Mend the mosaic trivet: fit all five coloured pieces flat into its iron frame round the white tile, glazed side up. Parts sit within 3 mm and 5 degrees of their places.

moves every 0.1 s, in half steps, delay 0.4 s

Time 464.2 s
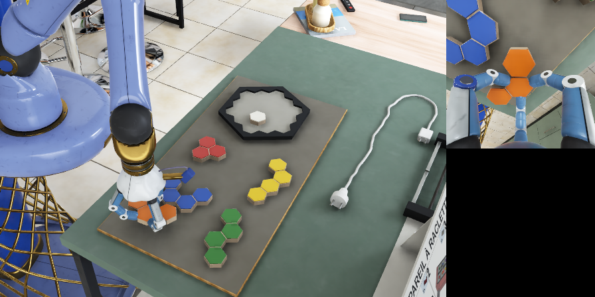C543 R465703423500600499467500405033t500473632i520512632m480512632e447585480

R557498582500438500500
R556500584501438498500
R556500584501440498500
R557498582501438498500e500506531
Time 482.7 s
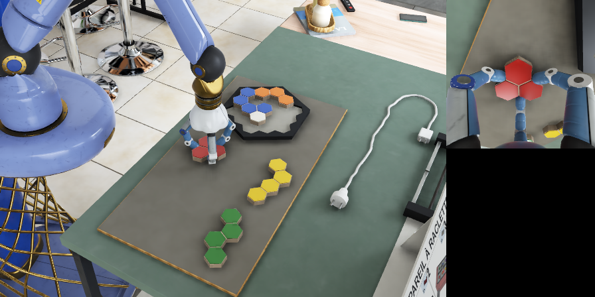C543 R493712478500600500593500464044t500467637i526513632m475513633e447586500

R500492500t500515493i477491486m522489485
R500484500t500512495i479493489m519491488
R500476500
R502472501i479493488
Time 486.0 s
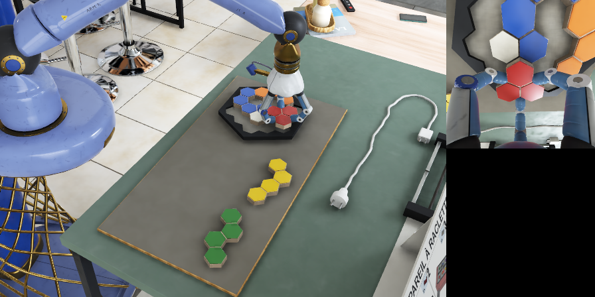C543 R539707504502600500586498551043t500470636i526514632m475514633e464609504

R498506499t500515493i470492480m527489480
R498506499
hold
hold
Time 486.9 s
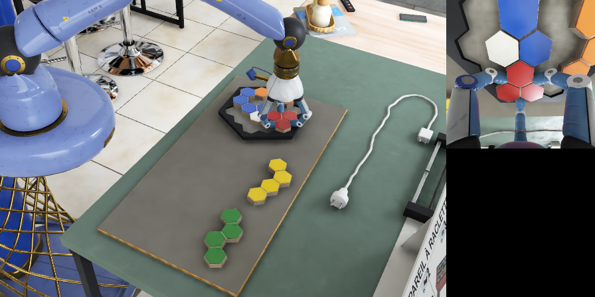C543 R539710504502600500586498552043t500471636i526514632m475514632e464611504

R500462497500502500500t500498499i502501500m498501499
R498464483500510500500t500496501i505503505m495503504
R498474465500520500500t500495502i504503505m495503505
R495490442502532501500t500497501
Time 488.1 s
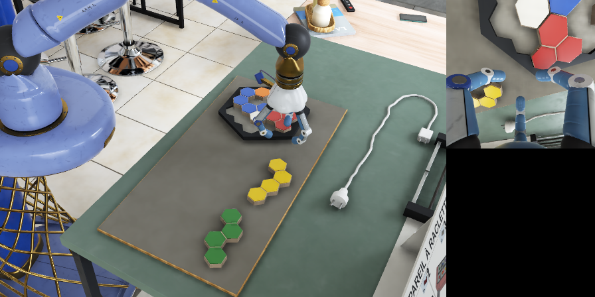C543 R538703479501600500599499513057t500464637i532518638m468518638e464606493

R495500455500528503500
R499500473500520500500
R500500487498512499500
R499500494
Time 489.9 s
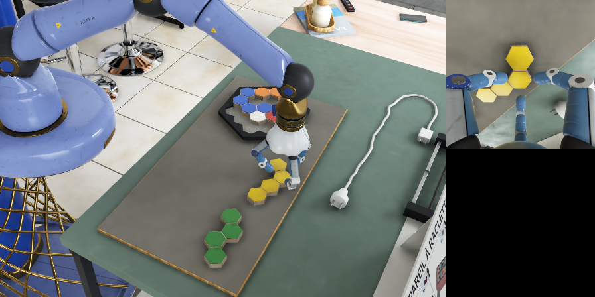C543 R536709455500600500595500469047t500469633i527515633m473516633e467613484

Rt500503500i496498500m504497500
Rt500504500i496498500m504497500
Rt500505500i500501500m501500500
R500500500t500503498i495497497m505497497
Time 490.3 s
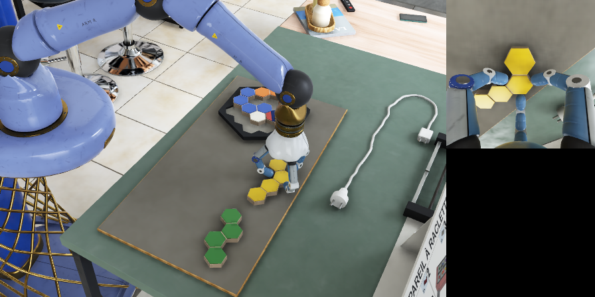C543 R536711455500600500595500469039t500470633i523513632m477513633e468613484

Rt500503498m506497496
Rt500503498i494496497
Rm506497498
Rm505497498
R500500500
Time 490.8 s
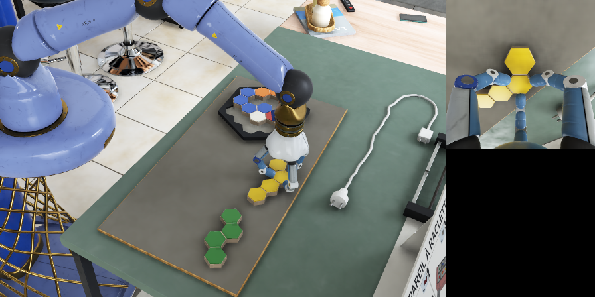C543 R536711455500600500595500469033t500473632i520512632m480511632e468613484

R500498500
hold
R500496500
R500492500t500505498i494497497m506497497
R500488500i493497497m507496497
R500480500t500506497i492496496m508496496
R499474502502502501500
R494470511502516501500t500507496i491495495m510495494
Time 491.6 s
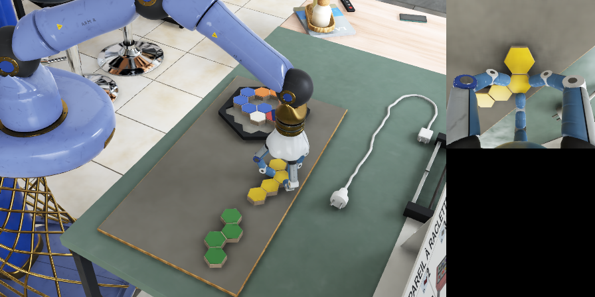C543 R536710455500600500595500469033t500473633i520511632m480511633e468613484

R491466521500532500500
R487468536500546500500t500508496i490494495m511494493
R482474545500556500500t500509495i489494494m512493492
R477486554500560500500e484478554
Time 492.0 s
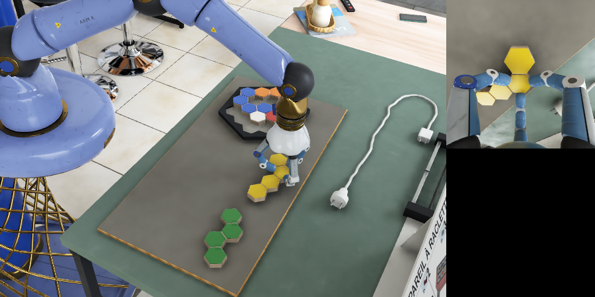C543 R535705456500600500594500465032t500473633i520511632m480511633e466610485

R476494558500562500500t500510495i488493493m513493491
R475498560500560503500
R475498560500560503500t500511494i486493492m515492490
R475500560500562500500
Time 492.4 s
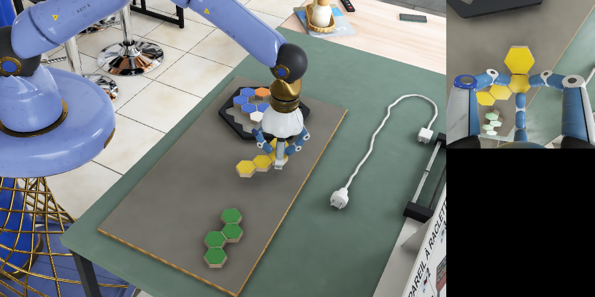C543 R532700465501600500572500431032t500473633i520511632m480511633e462604494

R475500560500562500500t500512493i485492491m516491489
R477498561500560503500i484491490m517490488
R477498561500560503500
R478500552502560501500t500513492i483491489m518490487e480502550
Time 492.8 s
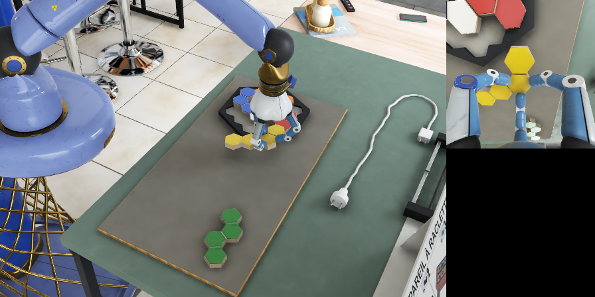C543 R526700478501600500534500406032t500474633i520512632m480511633e458601505

R481500546502560501500e481504546
R484500536499552502500t500515491i482490488m519489486
R490502525499542502500
R495506516500530500500t500516490i480489486m520488484
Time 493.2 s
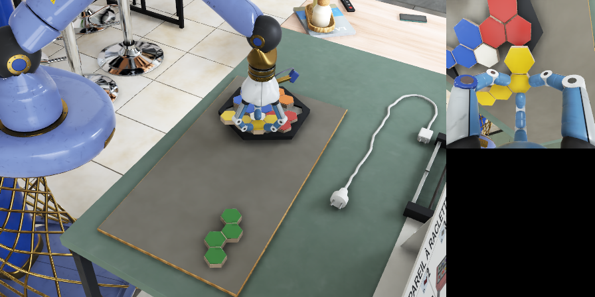C543 R521700491500600500488500401032t500473633i520511632m480511633e453600516

R497510507500518500500
R497510503i479489485m522488483
R499506502t500517489i479488485m522487482
R500502500
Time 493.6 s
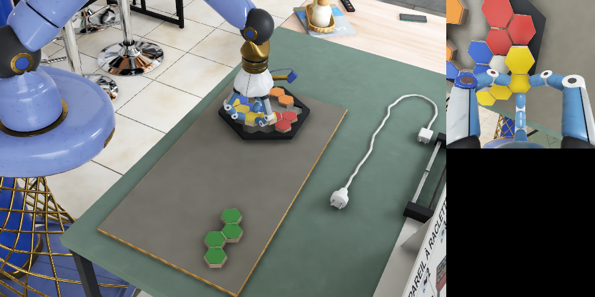C543 R519701497500600500456500410032t500474633i520511632m480511633e451601522

Rt500518488i478488484m523487481
Rt500519488i477487483m524486480
hold
Rt500520487i476487482m525486479
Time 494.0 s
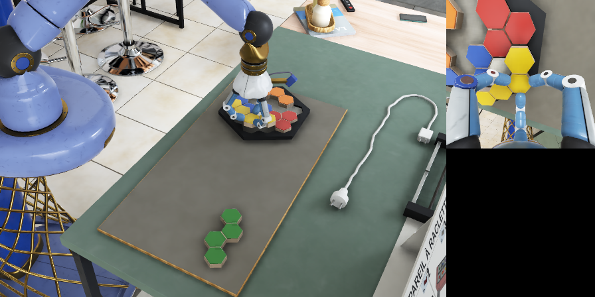C543 R519703497500600499454500411032t500474633i520511632m480511633e451602523

Rt500520486i475487481m525485478
R498500499501502498500
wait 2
R500500500507500501500
R500502497513502500500
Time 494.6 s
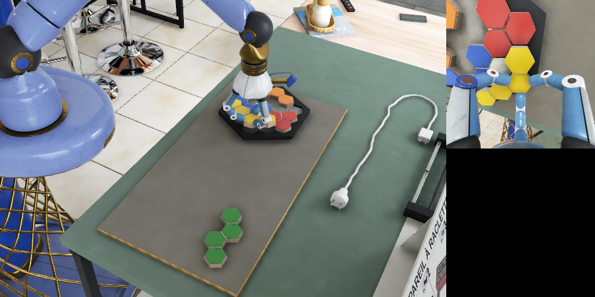C543 R519703497500600500454500411032t500474633i520512632m480511633e451602522

R500504497510502500500
R498508499
R500508500
R501508498
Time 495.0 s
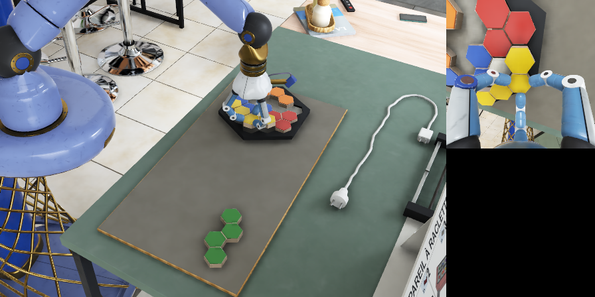C543 R518703497500600503453503412032t500474633i520512632m480511633e452601520

R500508500
R500508500
R498506499
R498504499
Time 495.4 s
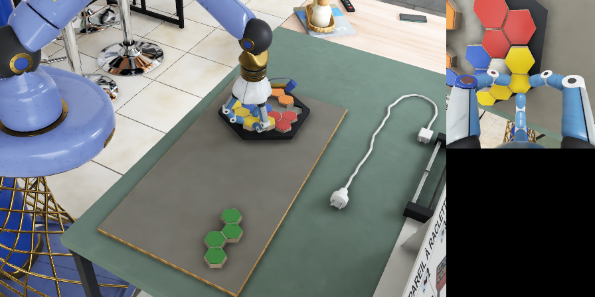C543 R518705497500600506452505412032t500474633i520512632m480511633e453602519

hold
hold
R500498500
hold
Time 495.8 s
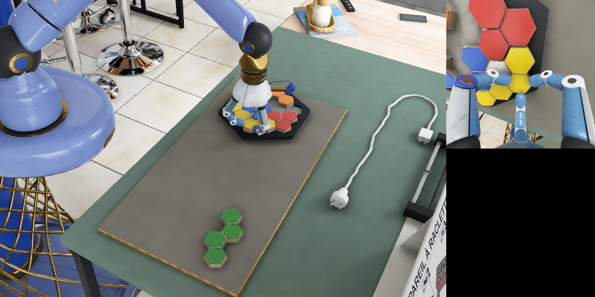C543 R518707497500600506452505412032t500474633i520512632m480511633e453603519

hold
R500500500t500516490i480489487m521488484
Rt500506497i493496497m508495496
R500498500t500499500i500500501m499500500
R500492500t500498500i501501500m499501500
R500484500t500498500i502501500m498501500
R500478497500498500500t500496500i504503500m495503500
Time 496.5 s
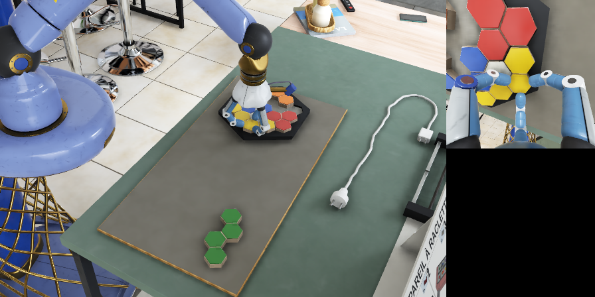C543 R518707497500600506452505412032t500474633i520512633m480511633e453603519

R497476482500488500500t500493501i509505501m491505501
R495480465500474500500t500494502i508504502m492505502
R491492444500462500500i506503502
R489504427497456500500
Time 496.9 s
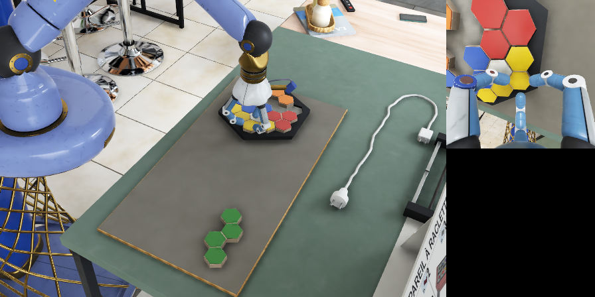C543 R518704497500600506453505412036t500472633i522513633m478512633e452601519

R487504415497452500500
R484500405498452499500e515494450
R485500401498452499500
R485500401497450500500
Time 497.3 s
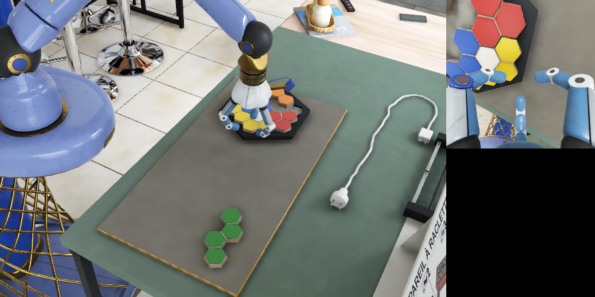C543 R517703486499600505477505403052t500466635i529517635m471517635e454598512

R485500401497452500500
R485500401497452497500
R486498403497452497500
R485498401498450499500
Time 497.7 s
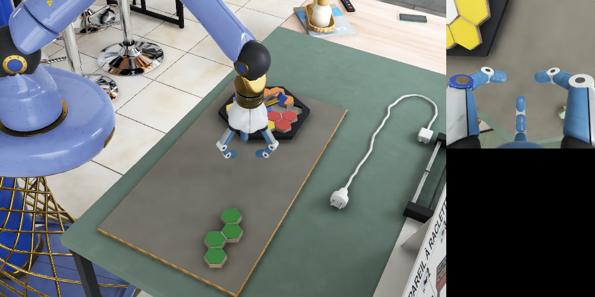C543 R514703464498600503514504401052t500466635i529517635m471517635e457597500

R487500402498452499500
R486500403498452499500
R486498412497450497500e500508446
R488498426498452496500
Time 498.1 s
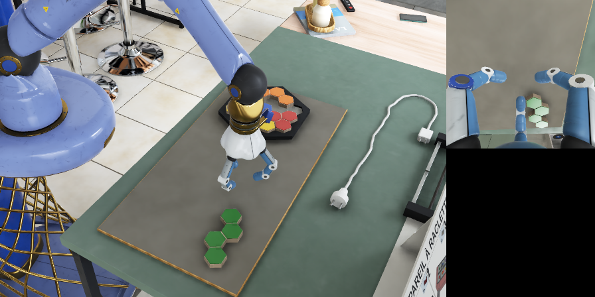C543 R511703443498600501549502413052t500466635i529517635m471517635e458597485

R491500441498458499500
R492500455498466499500
R496500473498478499500
R499498486498488499500
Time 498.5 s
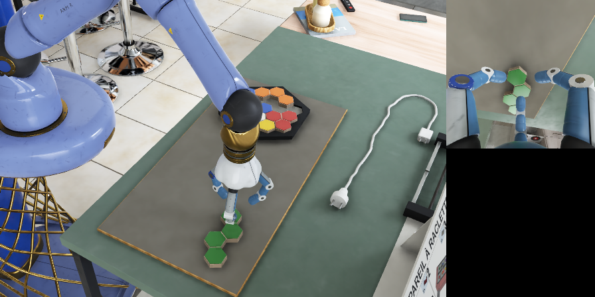C543 R508703424499600500577501437052t500466635i529517635m471517635e458598473

R499500494500494500500
hold
hold
R500498500
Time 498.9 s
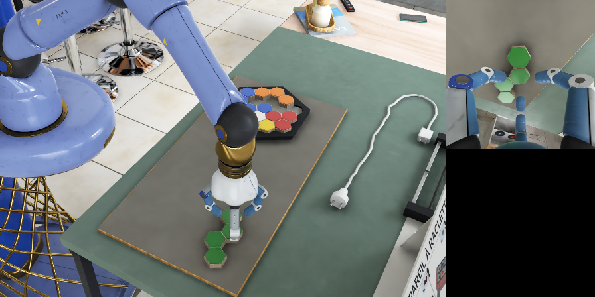C543 R507703417500600499588500452052t500466635i529517635m471517635e458599467

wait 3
R498516499t500506497i496498497m504497497
R500530497501500498500
R500532497i496498498
R500528500i496498499m503498499
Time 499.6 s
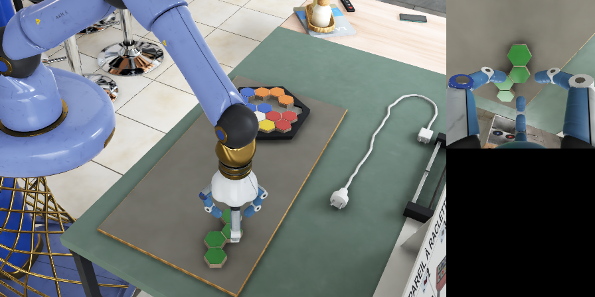C543 R507703416500600499588500453052t500466635i529517635m471517635e458599467

R500518500i496497500m504498500
R500510500i496497500m504498500
Rt500502500i496498500m504498500
Rt500505500i496498500m504498500
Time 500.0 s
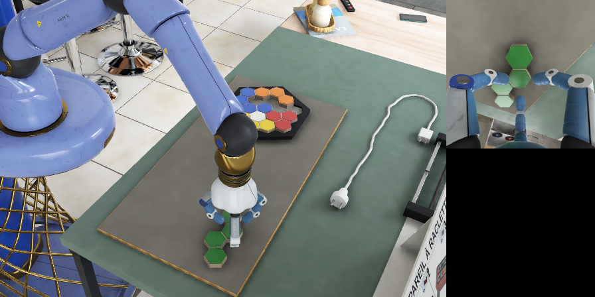C543 R507709416500600500588500453043t500471632i526515633m474515632e459602465

Ri496498500m504498500
Rt500499500i496498500m504498500
Rt500503498i496497497m504497497
Rt500511494i486492490m514492490
